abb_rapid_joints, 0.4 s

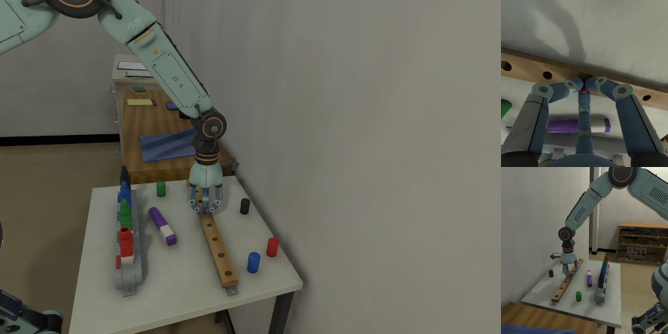R joints -3 45 91 -1 37 108, 539 32 36, 1 -1 -100, -24 -97 0, 6, tips 0 -11 145, 9 5 146, -11 6 145. Torso joints 289. Base. Camera 375 -611 519, 36 81 -46, 93 -35 11
MoveAbsJ [-3.4,44.9,90.5,-1.2,37.1,108.5], vmax, fine, tool0;
g_MoveTo 6.3;
Set_thumb [0.0,-11.3,145.5];
Set_index [8.7,4.9,145.7];
Set_middle [-10.6,5.6,145.4];
Set_torso [289.4];
Set_base [0.0,0.0,0.0];

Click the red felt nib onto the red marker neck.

MoveAbsJ [-3.4,43.8,90.8,-1.2,37.9,108.5], vmax, fine, tool0;
g_MoveTo 0.0;
Set_thumb [0.0,0.4,139.2];
Set_index [-6.3,-3.1,136.7];
Set_middle [3.4,-2.5,136.5];
Set_base [0.0,-0.1,0.0];
